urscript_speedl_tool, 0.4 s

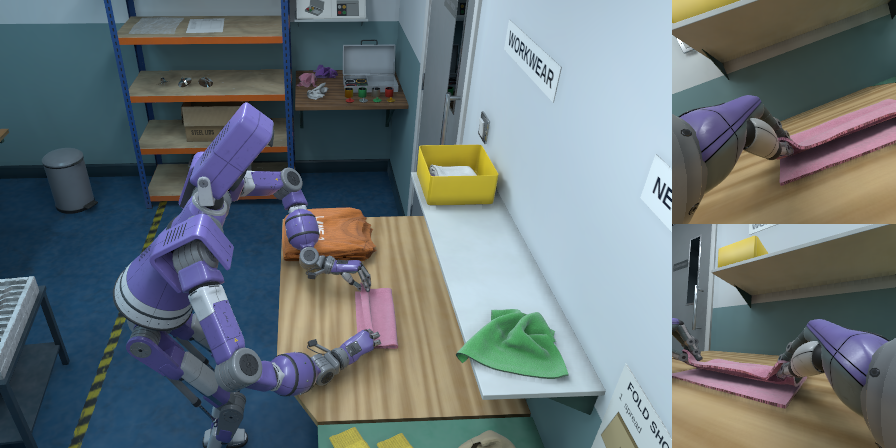R 116 1325 1338, 44 51 74, 73 -68 4, 0, tips 13 44 125, 22 52 126, 4 54 128, -13 47 121. L 111 1325 1567, 60 75 -28, -79 61 -4, 0, tips 16 -41 125, 21 -52 126, 4 -50 127, -13 -47 122. Base. Camera 2141, 0 56 83, 100 -1 0

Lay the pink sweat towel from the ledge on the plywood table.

speedl(in_tool([0.003, 0.007, -0.002, 0.01, 0.00, 0.02]), a=5) # right
rq_move(174) # right
set_thumb([-0.012, -0.163, 0.057]) # right
set_index([0.004, 0.108, 0.027]) # right
set_middle([-0.001, 0.088, 0.015]) # right
set_ring([0.000, 0.043, -0.001]) # right
speedl(in_tool([0.002, -0.005, -0.004, 0.00, 0.00, 0.00]), a=5) # left
rq_move(173) # left
set_thumb([-0.014, 0.151, 0.058]) # left
set_index([0.006, -0.114, 0.032]) # left
set_middle([-0.001, -0.084, 0.018]) # left
set_ring([0.002, -0.057, 0.002]) # left
set_base([0.000, 0.000, 0.000])
